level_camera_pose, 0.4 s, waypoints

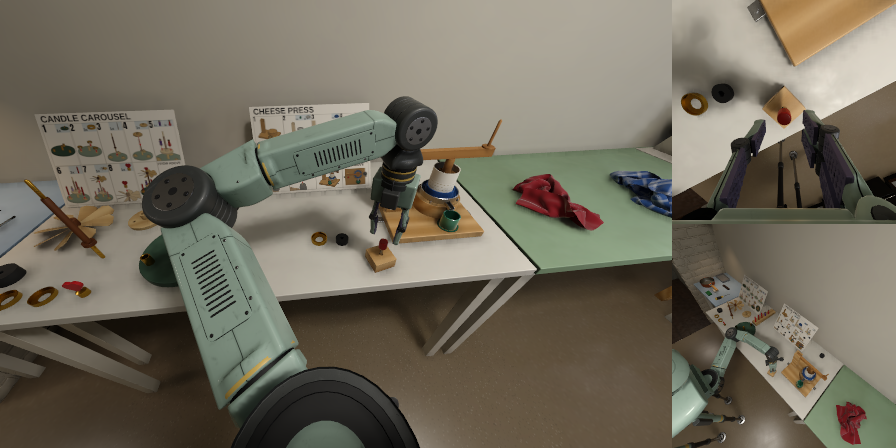R 120 378 380, 0 100 0, 91 -1 -41, 47. Base. Head -6 43. Camera 501, 0 69 73, 100 0 0
R530595345500600500591499459047 B500500500 E500500

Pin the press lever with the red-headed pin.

R530603345499600500591501459047
